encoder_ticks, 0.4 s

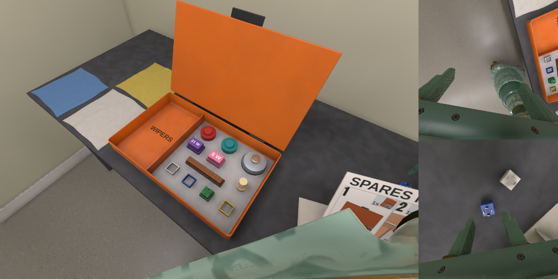R joints 73 106 -113 81 -89 56 -151, 161 -691 87, 0 0 -100, -97 -24 0, 46. L joints 122 64 -100 100 150 -128 82, 438 364 401, 0 0 -100, 0 -100 0, 110. Torso joints 392. Base. Head -17 54. Camera 118 -22 619, 56 -17 -81, -29 -96 0
2878,3251,757,2968,1041,2680,327,46,3432,2775,912,3188,3754,594,2986,110,392,0,0,2048,1853,2667

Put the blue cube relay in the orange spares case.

2881,3231,727,2953,1067,2648,329,46,3432,2775,912,3188,3754,594,2986,110,392,0,0,2048,1855,2667
